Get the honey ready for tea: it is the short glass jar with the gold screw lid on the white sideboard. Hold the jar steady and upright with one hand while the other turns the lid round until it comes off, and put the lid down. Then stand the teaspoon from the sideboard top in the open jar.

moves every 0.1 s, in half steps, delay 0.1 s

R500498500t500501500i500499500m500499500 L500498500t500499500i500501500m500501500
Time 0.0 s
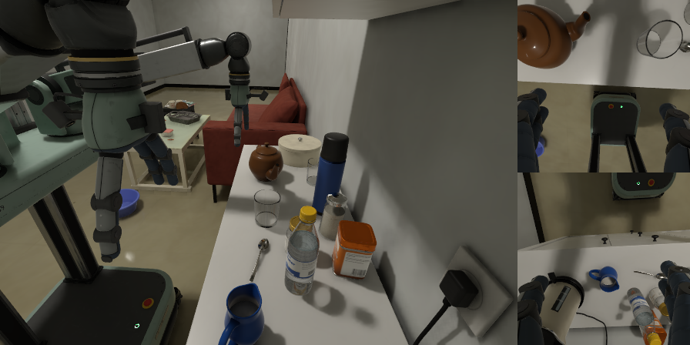C529 R463548315500600500505500600126t500425646i512574647m488574647e441495323 L486564432500600500495500400126t500575645i512426647m488426647e462509435

R500498500500518500500t500512500i500488500m500488500 L501500494501508497500t500488500i500512500m500512500
R500498500500546500500 L505504485498522494500i500512500m500512500
R498498501500580500500t500511499i500489499m500489499 L511508469500542488500t500489500i500511500m500511500
R498498501500608500500t500507499i500490499m500490499 L516510454502560485500t500493499i500511499m500511499
R498498501500624500500t500506500i500489500m500489500 L522508441504574481500t500494500i500504500m500504500
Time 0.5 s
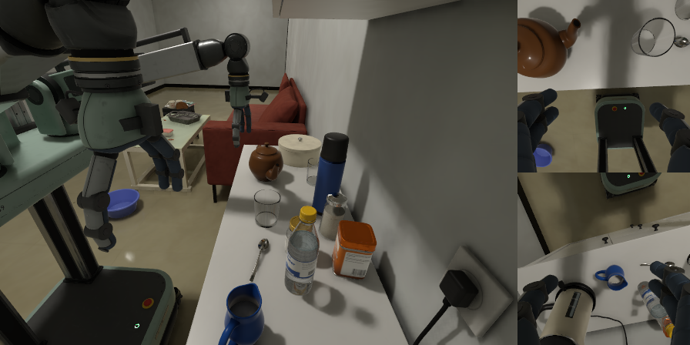C529 R463548315500600500539500592103t500439645i512559647m488559647e441495323 L487565428505600500477501403104t500561646i512441647m488441647e460510432

R500498500500632500500t500506500i500488500m500488500 L525506432506584480500t500494500i500504500m500504500
R500498500500634500500t500506500i500495500m500495500 L529504427509588477500t500499500
R500498500500636500500t500507500i500495500m500495500 L531500421512590478500t500493502i500511501m500511501
R500498500500636500500t500506500i500499500m500499500 L531498421516590476500t500499500i500503500m500503500
R498498501500636500500t500508501i500490500m500490500 L531496419518592477500t500498500i500501500m500501500
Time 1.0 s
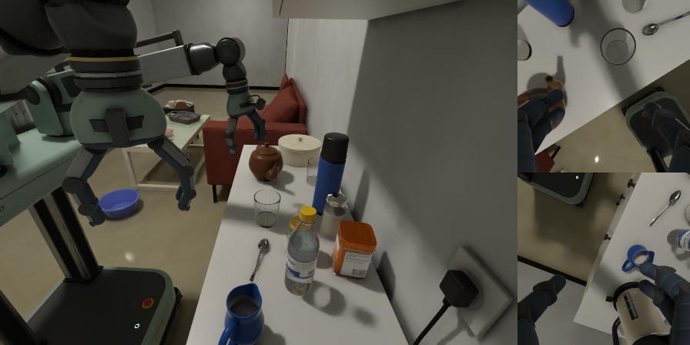C529 R463548315500600500597500523083t500448646i512548647m488548647e441495323 L494566413519598499427514434088t500554647i512449647m488449647e458511420

R499498503500636500500t500502500i500499500m500499500 L531498419521592477500t500485499i500511500m500511500
R499498503500636500500t500503500i500496500m500496500 L531498419524590478500t500500499i500500499m500500499
R501498502500636500500t500500499i500503500m500503500 L531500419526588477500t500490500i500508500m500508500
R500498500500636500500 L531500421527588476500t500507499i500493499m500493499
R500498500500636500500 L530504424532586475500
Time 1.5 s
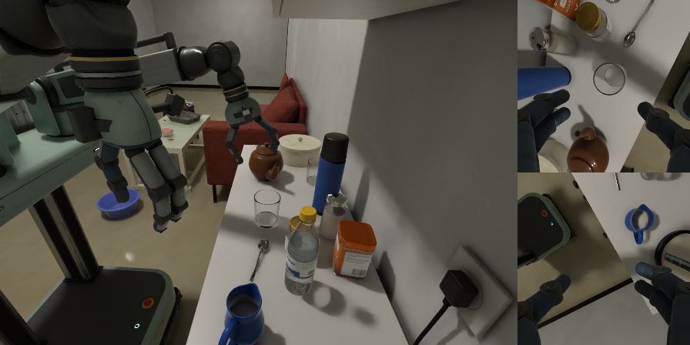C529 R463547315500600500581500442076t500452646i512545647m488545647e441495323 L500566398533594498406532487077t500547646i512453647m488453647e457513409

R500498500500636500500 L527508426533586474500i500494500m500494500
R498498501500636500500 L526516429538584474500t500503500i500497500m500497500
R498498501500636500500 L525522435539584473500
R498498501500636500500 L522530441541582472500
R500498500500636500500 L518538446543580470500
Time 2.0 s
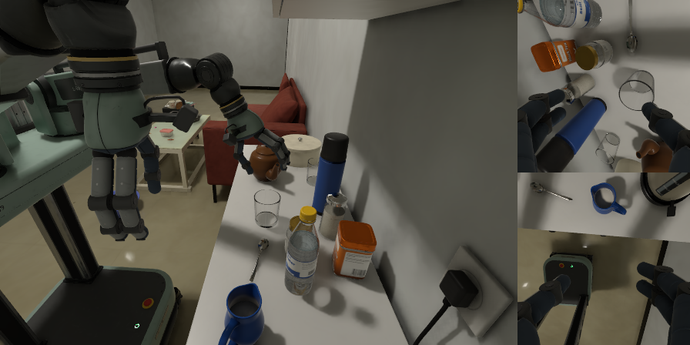C529 R463547315500600500490500401078t500452645i512547647m488547647e441495323 L506570382550587497428543555090t500554646i512447647m488447647e453520395

R501498502500636500500 L515546453546578468500
R501498502500636500500 L514556458547574466500
R499500503498634501500 L512568464550572463500
R498500501498634501500 L511578469552570462500
R498498501500624500500 L510588475553566464500
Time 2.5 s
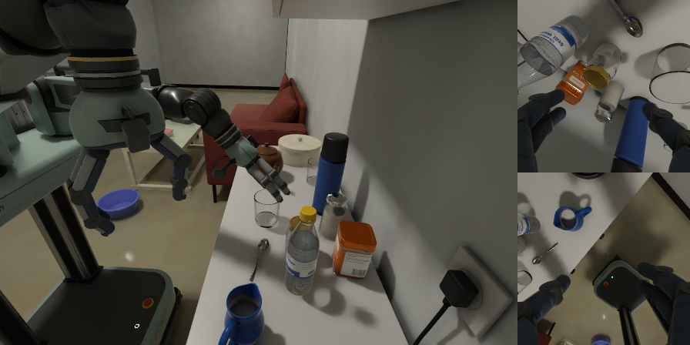C529 R463548315500600500413500450078t500452645i512547647m488547647e441495323 L510582373566574493478528593090t500554646i512447647m488447647e447536390

R500498500500610500500 L511594484551558465500
R500498500500580500500 L513592487543546470500
R501498502500546500500 L516582492530534476500
L516558495519520485500
hold
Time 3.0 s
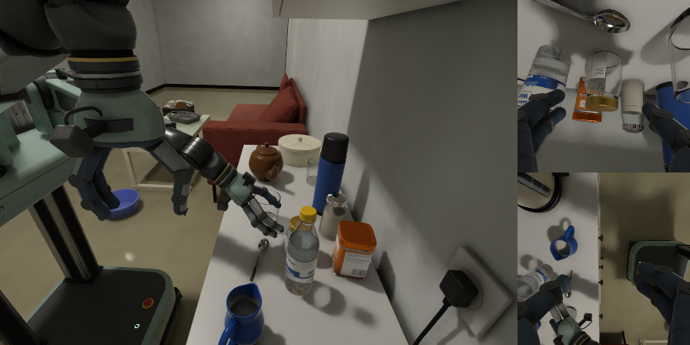C529 R463548315500600500400500500078t500452645i512547647m488547647e441495323 L513598371577563490511503599090t500554646i512447647m488447647e444554389

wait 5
L499498503
R498496501
hold
L501496502
hold
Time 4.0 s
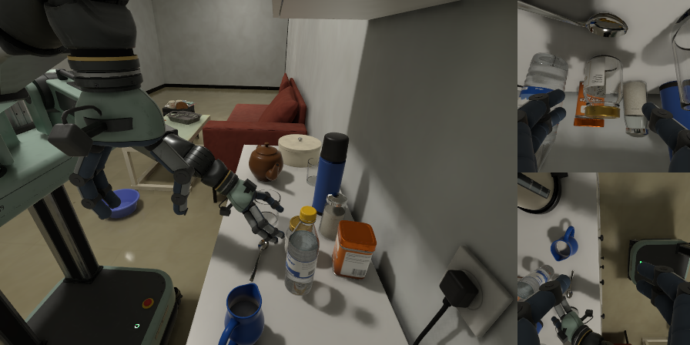C529 R463547315500600500400500501078t500452645i512547647m488547647e441495323 L513600371578562490513500599090t500554646i512447647m488447647e444558389

hold
hold
L511514498
L521532496
L535550495
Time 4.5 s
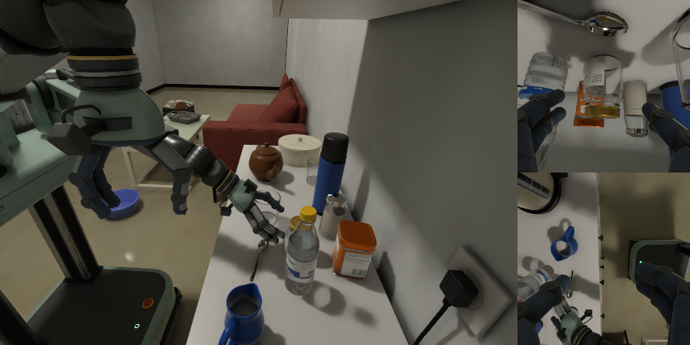C529 R463547315500600500400500501078t500452645i512547647m488547647e441495323 L514601370578562490513500599090t500554646i512447647m488447647e445558389

L540558496t500496500i500504500m500504500
L544556495t500490500i500506500m500506500
L543550497t500497500i500503500m500503500
L541540498t500489499i500507500m500507500
L537532498t500502500i500499500m500499500
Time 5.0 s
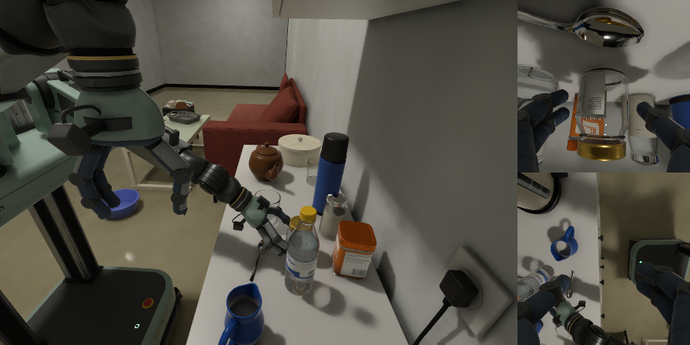C529 R463547315500600500400500501078t500452645i512547647m488547647e441495323 L523613369578562490513500599078t500547646i512452647m488452647e454569387

L529524498t500496500i500506500m500506500
L524518497t500506500i500497500m500497500
L515510498t500504500i500498500m500498500
hold
hold
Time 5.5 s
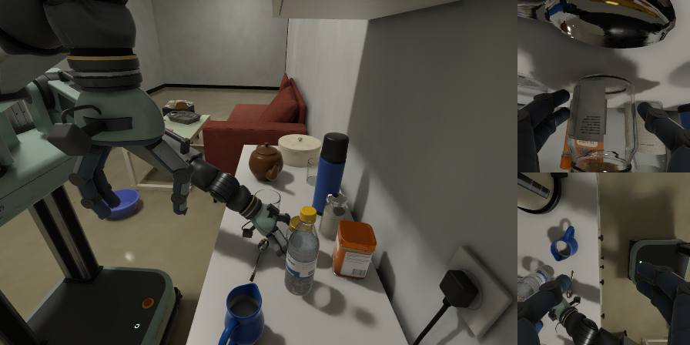C529 R463547315500600500400500501078t500452645i512547647m488547647e441495323 L528617369578562490513500599080t500550646i512452647m488452647e459572386

Lt500494500i500505500m500505500
Li500505500
Li500505500
Li500505500m500505500
Li500505500m500505500
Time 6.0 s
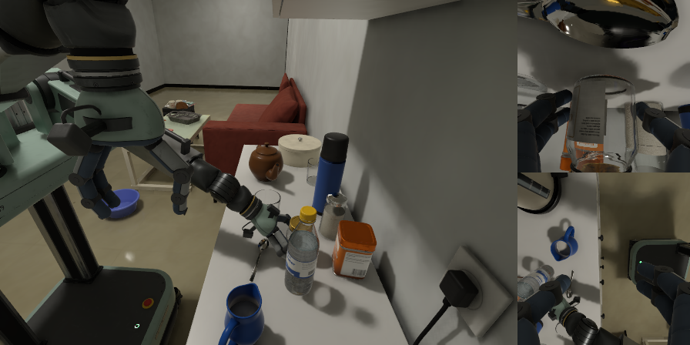C529 R463547315500600500400500501078t500452645i512547647m488547647e441495323 L528617369578562490513500599071t500544646i512456647m488456647e459572386

Lt500496500i500505500m500505500
Li500505500m500505500
Lt500495500i500505500m500505500
Lt500501500i500499500m500505500
Lt500493499i500505499m500505499
Lt500476495i500518497m500517497
Lt500461488i500530493m500528493
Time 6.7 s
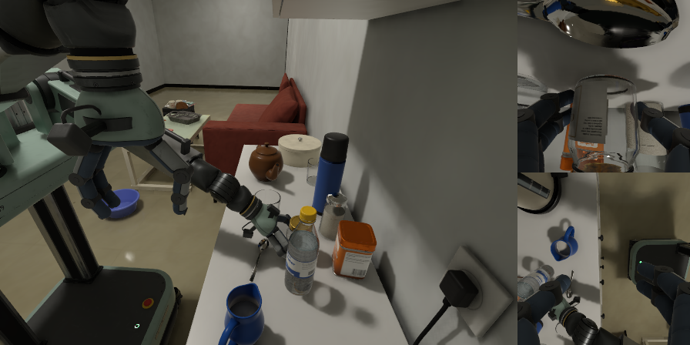C529 R463547315500600500400500501078t500452645i512547647m488547647e441495323 L528617369578562490513500599062t500542645i512461646m488463647e459572386

Lt500457485i500533491m500532491
Lt500457484i500535490m500534490
Li500536490
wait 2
L497476502
L490454504
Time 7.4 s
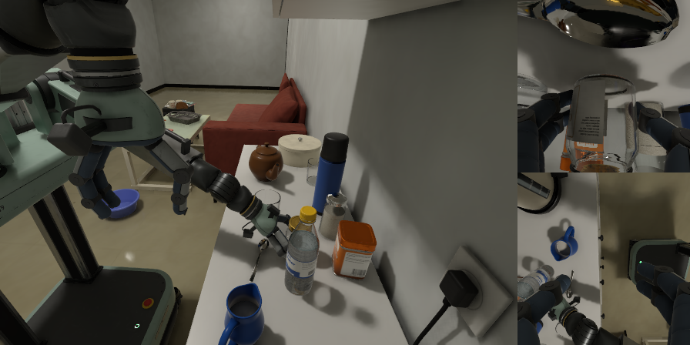C529 R463547315500600500400500501078t500452645i512547647m488547647e441495323 L528617369578562490513500599059t500539645i512462646m488464646e459572386

L475426509499502498500
R500500504t500501500i500499500m500499500 L452414514
R506510517500498500500t500506500i500496500m500496500 L420424515
R514522536500494500500t500501500i500499500m500499500 L396446511
R523540559500488500500t500507500i500495500m500495500 L383478503
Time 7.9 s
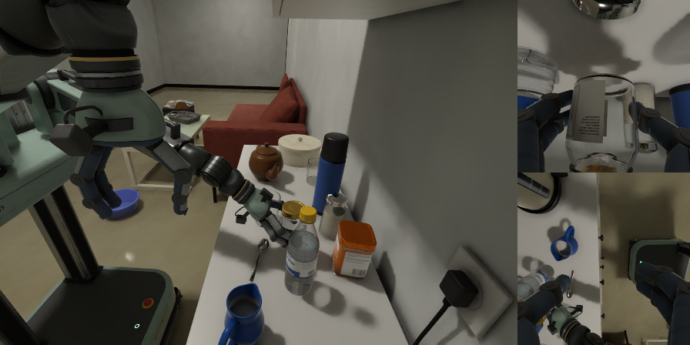C529 R464548316500600500400500501076t500453645i512546647m488546647e442495324 L522605370578561489514500599059t500539645i512462646m488464646e452562389

R530554578500486500500t500499500i500501500m500501500 L384502496
R537568592500482500500i500501500m500501500 L390514491
R541574602500482500500 L397518494
R544578607500480500500i500501500m500501500 L407520500
R545578609500480500500 L418524502
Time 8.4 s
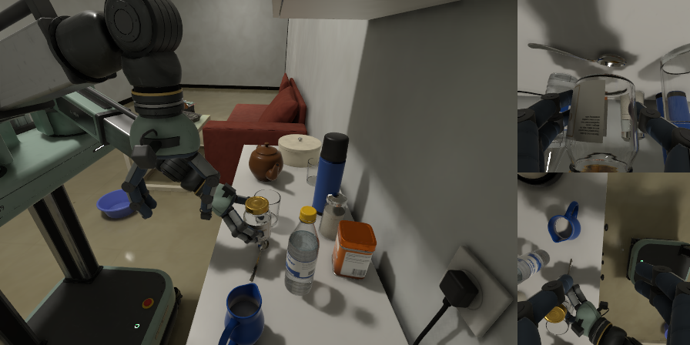C529 R471561333500600500401500489073t500455645i512545647m488545647e448507340 L497604370578561489514500599059t500539645i512462646m488464646e427561390

R545576609500478500500 L437532505
R544574610500478500500 L453542504
R545574611502478499500 L472544504
R544574610502480499500 L483544503
R540574600502482499500 L491536501
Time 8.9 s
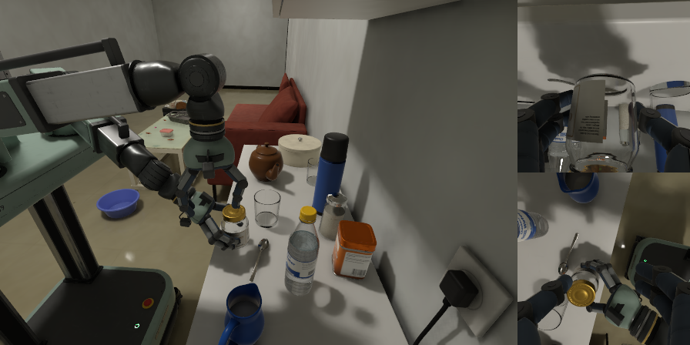C529 R480576355499600500403499475074t500454645i512545647m488545647e457520358 L486612371578561489514500599059t500539645i512462646m488464646e419567391

R537574588501484497500 L496530500501500502500
R527570566499488498500 L497524499
R516562544500492500500 L498520501
R508542523500496500500 L498514501
hold
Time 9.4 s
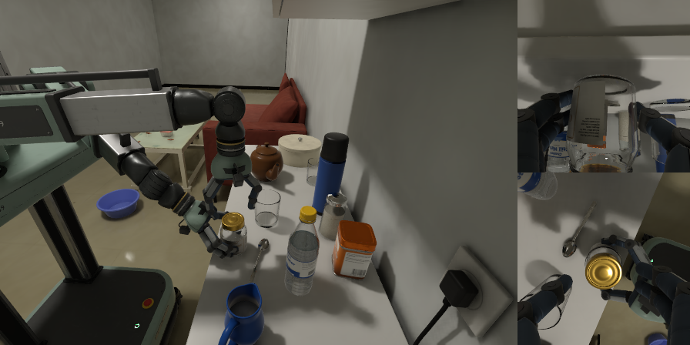C529 R486590369500600499406499466074t500454645i512545647m488545647e461530368 L485617371578561489514500599059t500539645i512462646m488464646e419571391

hold
hold
R502500499
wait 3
R502500499
hold
hold
R502514499t500503500i500498500m500498500 L498512501
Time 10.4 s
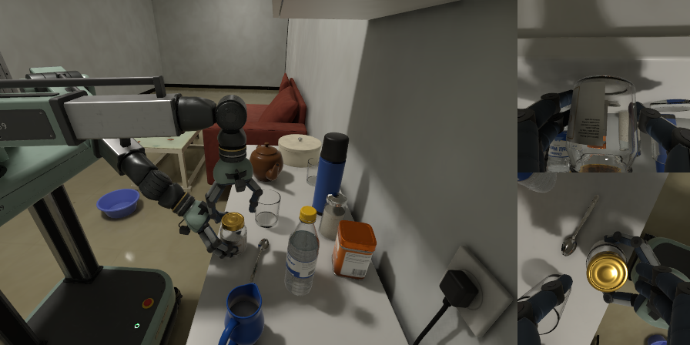C529 R487593370500600500406500465074t500454645i512545647m488545647e462533369 L485617371578561489514500599059t500539645i512462646m488464646e419571391

R499530498t500509500i500494500m500494500 L498514501
R499538498502498499500t500504500i500497500m500497500 L498516501
R499536498t500499500i500499500m500499500
Ri500502500m500502500
R500512500500500500500
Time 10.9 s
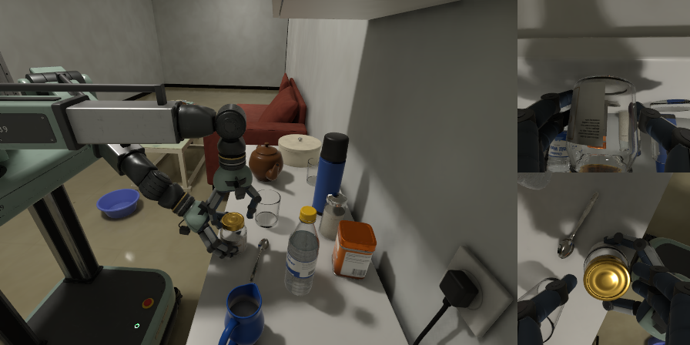C529 R486599370500600500406500465066t500458645i512542647m488542647e461538368 L485617371578561489514500599059t500539645i512462646m488464646e419571391

Ri500501500m500501500 L498514501501498502500
Rt500505500i500495500m500495500
hold
Rt500505500i500495500m500495500
Rt500505500i500495500m500495500
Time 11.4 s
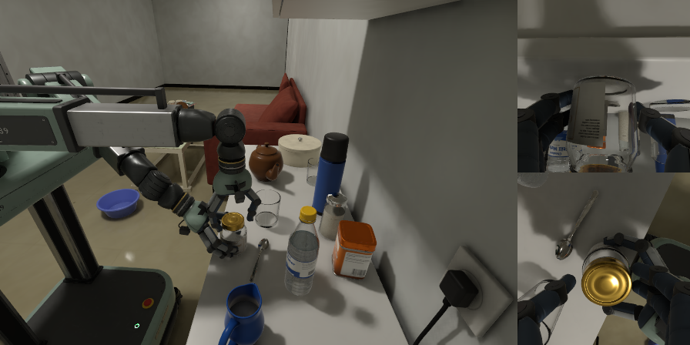C529 R486600370500600500406500465062t500460645i512539647m488539647e461538369 L485617371579561489513500599059t500539645i512462646m488464646e419571391

Rt500505500i500495500m500495500
Rt500505500i500495500m500500499
Rt500505500i500499500m500501500
Rt500500501m500499500
Rt500515497i500487498m500486498
Rt500530489i500475493m500473494
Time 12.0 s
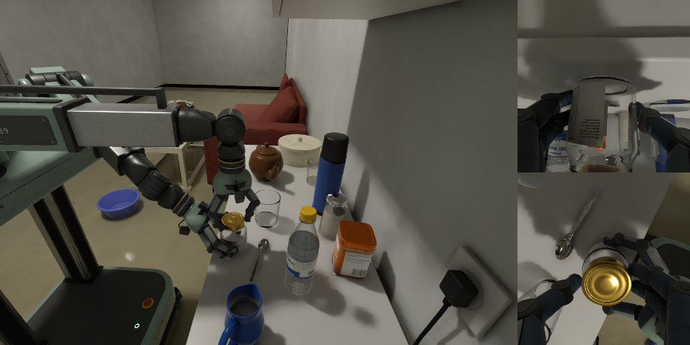C529 R486599370500600500406500465053t500467646i512535647m488537647e461538369 L485617371579561489513500599059t500539645i512462646m488464646e419571391

Rt500540482i500466489m500465490
Rt500539482
Rt500540481i500466488m500465489
Rt500539482i500466489
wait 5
R501498502
hold
hold
R504498502500494500500
R508498505500486500500
R509498506500478500500
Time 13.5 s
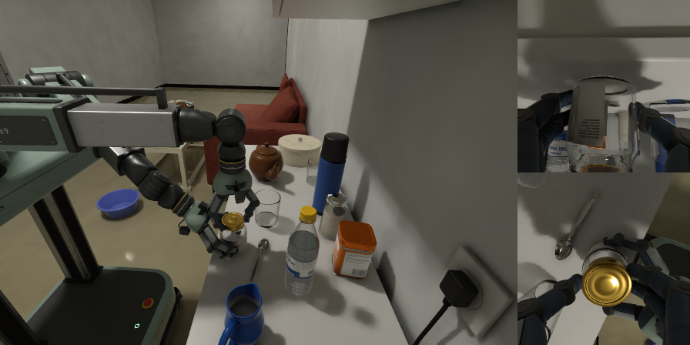C529 R486600370500600500407500464049t500469645i512534646m488536646e462538369 L485617371579561489513500599059t500539645i512462646m488464646e419571391

R511498507502474499500
R510498508502472499500
R509498506501474497500
R507498507501474497500
R507496507501476497500t500537483i500465488m500462488
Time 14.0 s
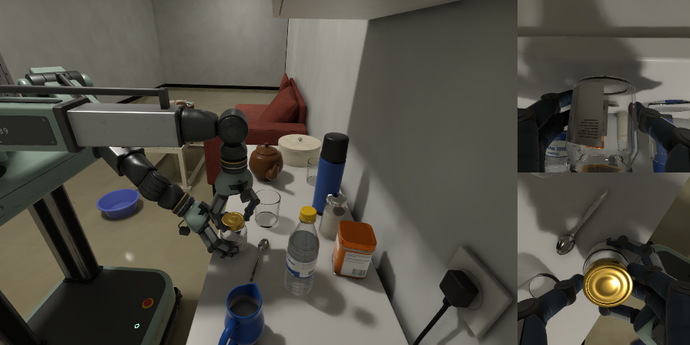C529 R487600370499600500413499451049t500470644i512534647m488538646e463538369 L485617371579561491511501599059t500538645i512461646m488464647e419571391

R506496506502478499500
R506496506502480499500
R504496507502480499500
R504496507501480497500
R503496508501480497500
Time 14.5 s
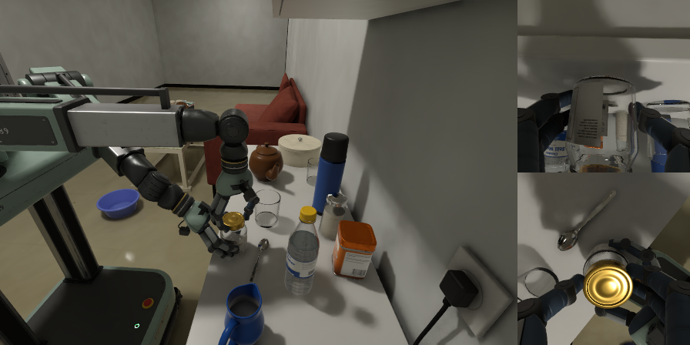C529 R487600370499600500418499443048t500470644i512533646m488538646e463538369 L485617371579561492510501599059t500538644i512462646m488464647e419571390

R504496507501480497500
R504496507502480499500 L498514497
R504496507502478499500
R504496507502478499500
R504496507502478499500
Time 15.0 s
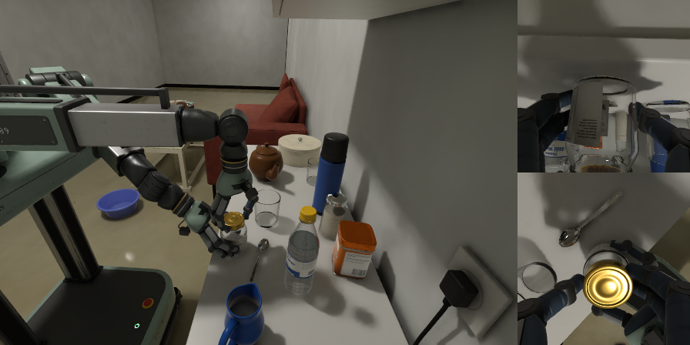C529 R487600371500600500423500436048t500470644i512533646m488538646e463538369 L485617371579561492510501600058t500539644i512462646m488464647e419571390

R503496508502480499500
R503496508502480499500
R503496508502478499500
R503496508501478497500
R503496508501476497500
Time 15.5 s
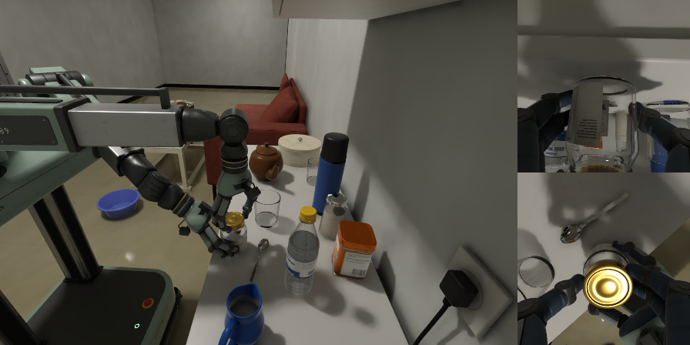C529 R487600371499600500429500430048t500470644i512533646m488538646e463538369 L485617371579561492510501600058t500539644i512462646m488464647e419571390

R503496508502476499500
R502496506502474499500
R502496506502474499500
R502496506502472499500
R502496506502470499500
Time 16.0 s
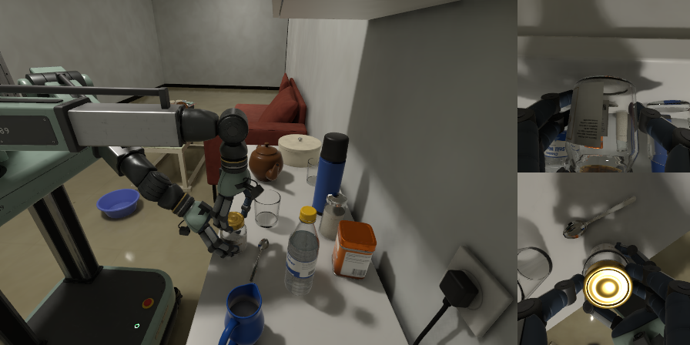C529 R487600371500600500440500420048t500470644i512532646m488538646e462538370 L485617371579561491511501599058t500539644i512462646m488464647e419571391

R500496507502474499500
R502496506502482499500
hold
hold
hold
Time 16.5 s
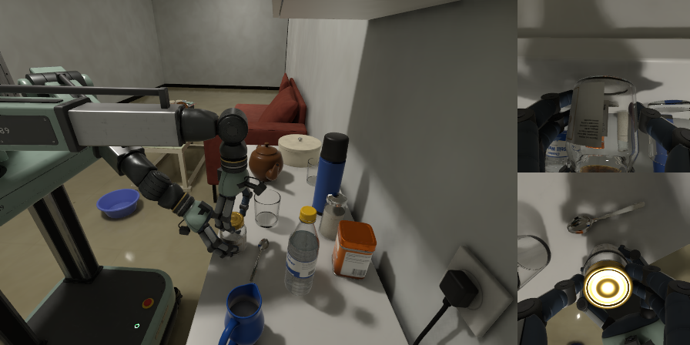C529 R487600371500600500450500413048t500471644i512532646m488538646e462538370 L485617371579561490512501599059t500539645i512462646m488464647e418571391

R499496503502472499500
R497496499502442499500
R497496499500408500500
R497496499500386500500
R497496499500372500500i500469490
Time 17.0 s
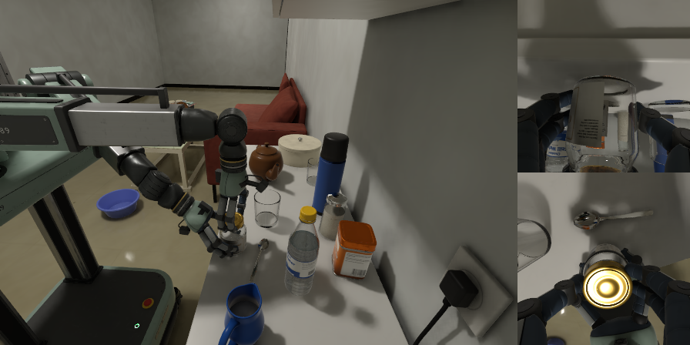C529 R487600371500600500481500402048t500470644i512532646m488537646e462538370 L485617371579561489513501599058t500539644i512462646m488464647e418571391

R497496499500366500500
R497496499500366500500
R496496498500364500500
R498496497500364500500
R497496495500364500500
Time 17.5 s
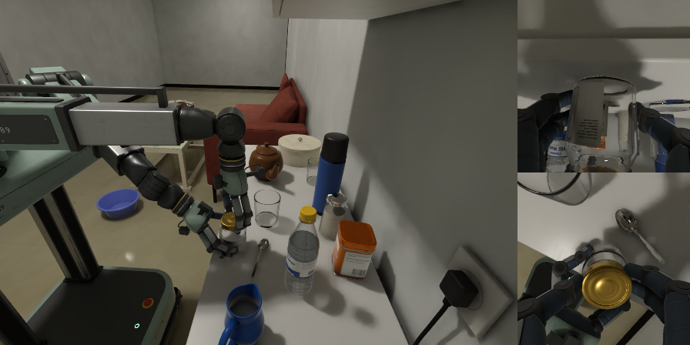C529 R486599372500600500567500426048t500469645i512531646m488537647e461538370 L485617371579561490513500599058t500538644i512462646m488464647e418571391

R498498494500366500500
R500498493500366500500
R502498492500364500500
R502498492499364498500
R504498491499364498500
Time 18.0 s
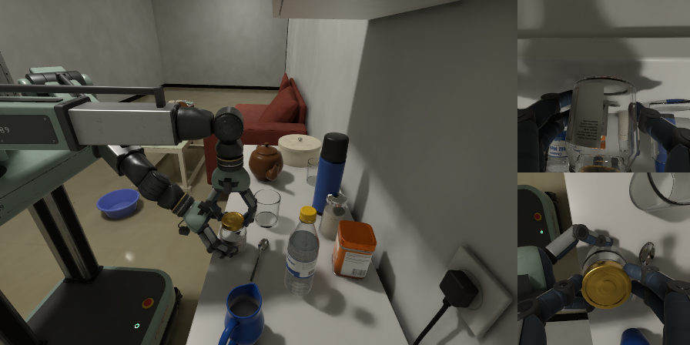C529 R485599372500600500600500501048t500469645i512531646m488536647e460538370 L485617370579561490513500599059t500538644i512462646m488464647e419571391

R504498491499364498500
R506498491500364500500
R506498491500364500500
R509496492502366499500
R510496494501366497500
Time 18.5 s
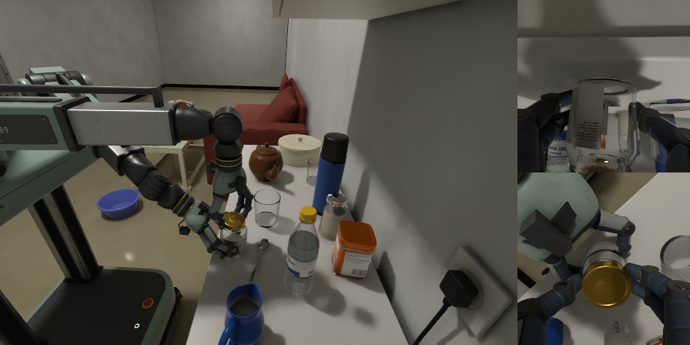C529 R484599371499600500549500587048t500469645i512531646m488536647e460538369 L485617371579561489513500599059t500539645i512462646m488464647e419571391

R510496494501364497500
R510496496499364498500
R511496498499364498500
R512496500499364498500 L498516501
R512494500499364498500
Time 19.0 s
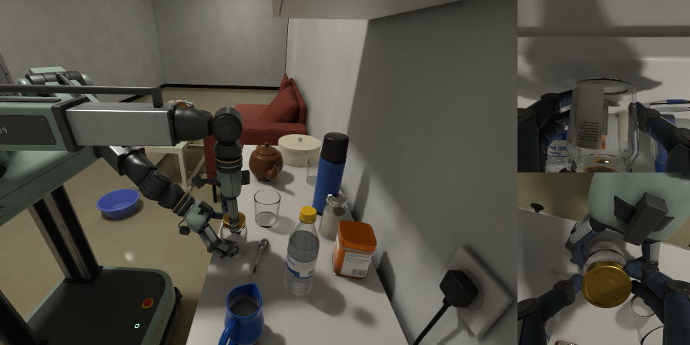C529 R485599369500600501458499591048t500469645i512531646m488536647e460537368 L485617371578561489513501599059t500539645i512462646m488464647e419571391

R513494501499368498500
R512498504499384498500
R509500504500406500500
R508500505500438500500
hold
